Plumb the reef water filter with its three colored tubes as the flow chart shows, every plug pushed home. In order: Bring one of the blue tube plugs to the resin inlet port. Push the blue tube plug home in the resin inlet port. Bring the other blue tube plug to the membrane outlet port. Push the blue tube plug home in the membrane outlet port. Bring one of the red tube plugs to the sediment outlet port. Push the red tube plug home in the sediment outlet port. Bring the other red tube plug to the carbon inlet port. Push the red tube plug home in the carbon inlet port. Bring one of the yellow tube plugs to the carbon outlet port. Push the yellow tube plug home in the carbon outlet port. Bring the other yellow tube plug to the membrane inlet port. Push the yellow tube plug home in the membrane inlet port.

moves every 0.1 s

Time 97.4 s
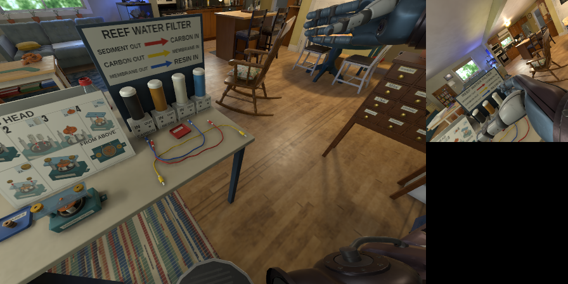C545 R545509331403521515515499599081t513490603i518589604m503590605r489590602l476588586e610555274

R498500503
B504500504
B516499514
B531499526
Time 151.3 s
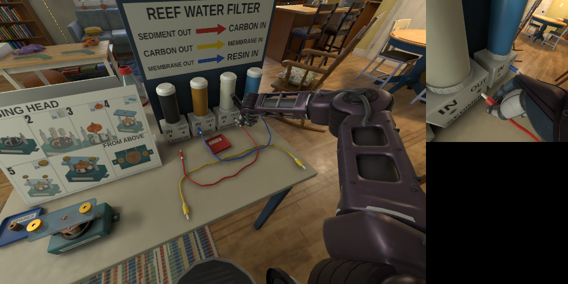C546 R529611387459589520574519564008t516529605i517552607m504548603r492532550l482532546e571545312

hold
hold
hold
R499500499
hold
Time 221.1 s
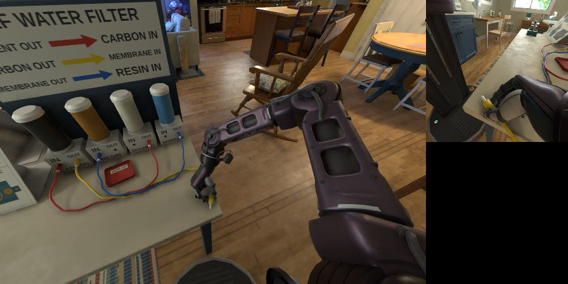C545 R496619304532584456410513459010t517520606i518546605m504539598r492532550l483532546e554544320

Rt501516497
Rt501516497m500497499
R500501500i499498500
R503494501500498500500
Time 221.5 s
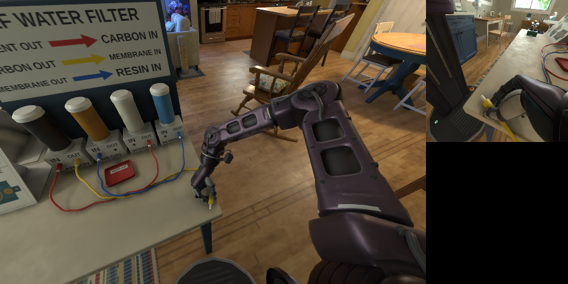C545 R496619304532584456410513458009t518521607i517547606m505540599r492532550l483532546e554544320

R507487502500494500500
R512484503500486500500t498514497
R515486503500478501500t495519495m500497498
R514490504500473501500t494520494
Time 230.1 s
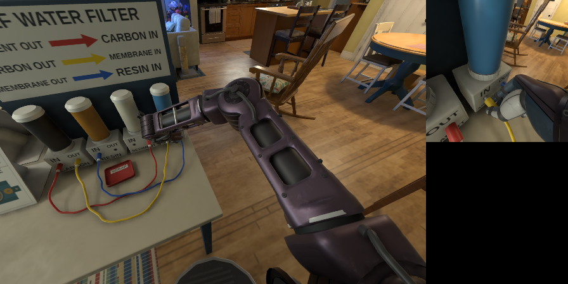C545 R452610361456587521567517572009t515527605i515551607m504545602r492532550l483532546e515542318

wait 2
R498499500t501503500i500497500m500496499
R498499499t500499500i500499500m500499500
R497499498t500498500i499502500m500502500
Rt499497499i499505499m500505500
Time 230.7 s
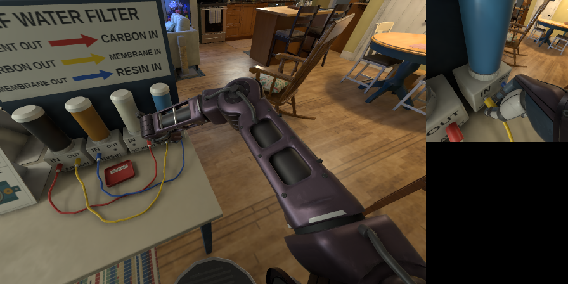C545 R452609361456587521568517572011t517524606i515551607m504545602r492532550l483532546e515541317

R496499497t498495499i499511498m500511501r500500501l500500501
R496499497501499499500t497496499i502512498m501513503r500501503l500500502
R499500495503499496500t497498500i504508497m501508503r500500503l500500503
R503500493506500493500t498501500i505500499m501501502
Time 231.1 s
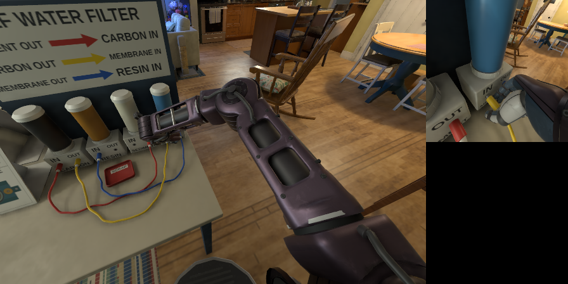C545 R452610360457588522567514573027t514520605i516562605m504558604r492532552l482532548e514541317

R505500492508500492500i503495500r500500501l500501502e493500498
R504500492507500492500r500501501e497504499
R502500494504500495500e498506500
R500500497502500498500i501499500
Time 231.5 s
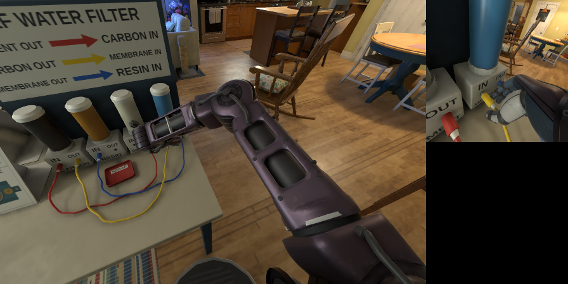C545 R454610358466589530568501573023t513522605i519557605m505556605r492533554l482533550e512542316

Rr499501501
hold
hold
Rt500507499i500495500m500496500r500500501
R500499498
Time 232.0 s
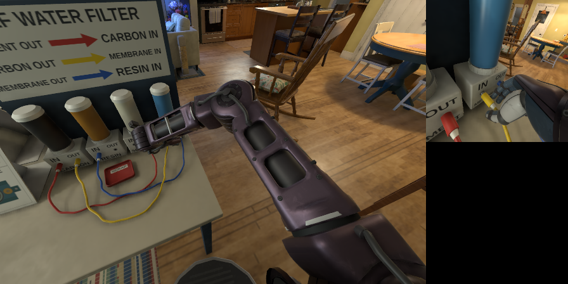C545 R454610358466589531568500573022t513522605i520557605m505556605r491534555l482533550e512542316

Ri500495500m500495500e504505502
Rt500504500i500499500m500495500
R500500499t500499500m500495500
Rm500495500
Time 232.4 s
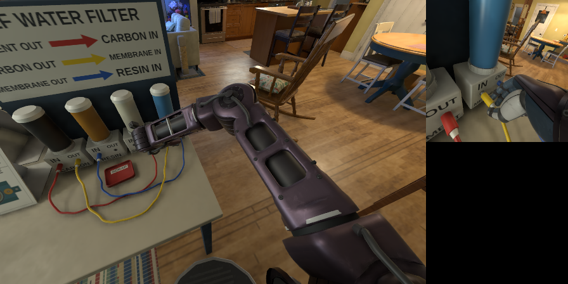C545 R454610358466589531568500573012t513527605i521554606m505549605r492533555l482533550e513544317

Rm500495500
Rm500495500
Rm500495500
Rm500495500
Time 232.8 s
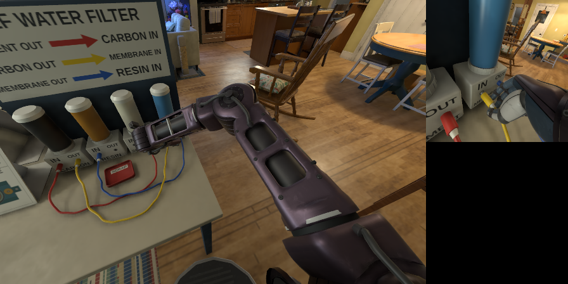C545 R454610358466589531568500573010t513526604i520554606m505543605r492533555l482533550e513544317

Rt500505499i499496499m500499499
Rt501514496i498491498m500496497r500500498l500500498
Rt501517495i498490497m500495496
Rt501513496i499492498m500495497r500500497l501500498
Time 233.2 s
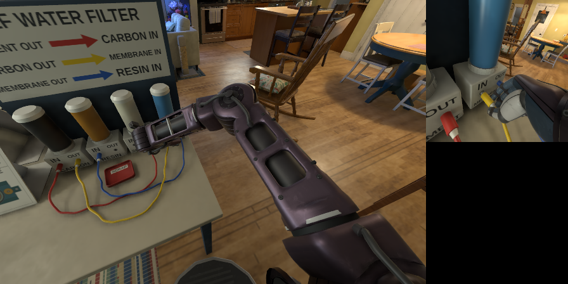C545 R454610358466589531568500573006t513529604i520553606m505542605r492533554l482533548e513544317

Rt501515495i499491497m499494497l501501498
Rt501516494i499490497m499493496r500500498
R499500500t502518493i498488496m499492496r500500498l500500498
Rt502520492i498487496m499491495r500500498l500500498
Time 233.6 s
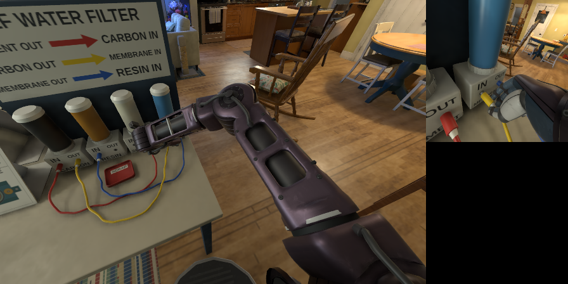C545 R454610358467589531568500573005t513529604i520552606m505542605r492533552l483534546e513544317

Rt502521492r500500498
R498499501t502521491r500500498l500500498
R497500502t502522491i498487495m499490494r500501498l500501498
R497500504
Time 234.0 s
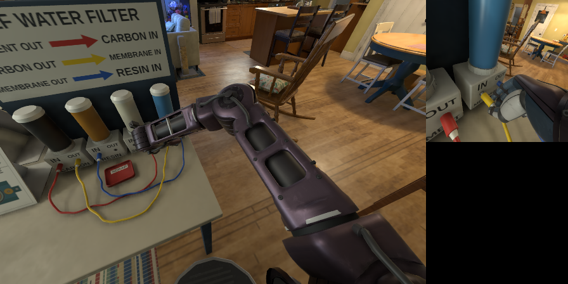C545 R453610358467589531568500573005t513529604i520552606m505541605r492534549l482534544e512544317

R496500505e500505500
R496500505
R495500506m501491495r500501499l500501499
R495500507e499505500
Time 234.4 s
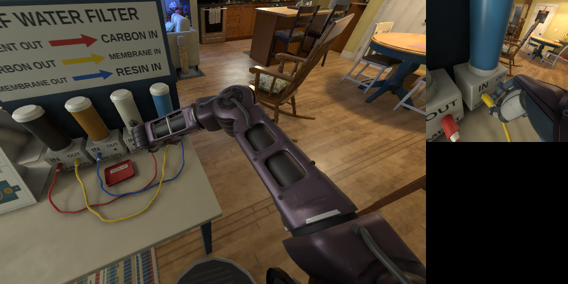C545 R453609359467589531568500573004t512529604i519551605m503540604r492534548l482535543e512545317

R495501508e499506500
R495501508e498506500
R495500507i499488496r499501499e498506500
R494500506e500507500
